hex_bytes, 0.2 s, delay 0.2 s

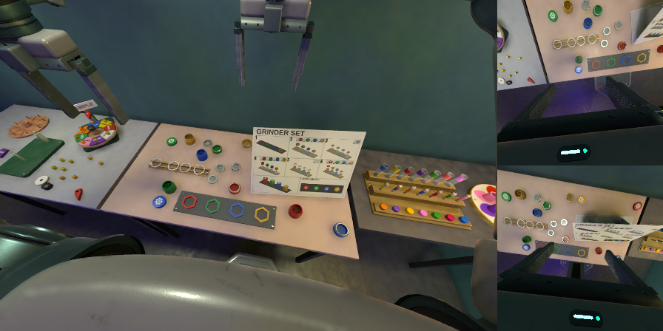R 52 238 436, 0 100 0, 98 0 -17, 128. L -374 264 336, 0 100 0, 98 0 -17, 128. Base. Head 10 55. Camera 1517, 0 82 57, 100 0 0

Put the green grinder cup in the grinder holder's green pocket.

8008008008008008000007F17AF8447CA8237AE000800800800800800
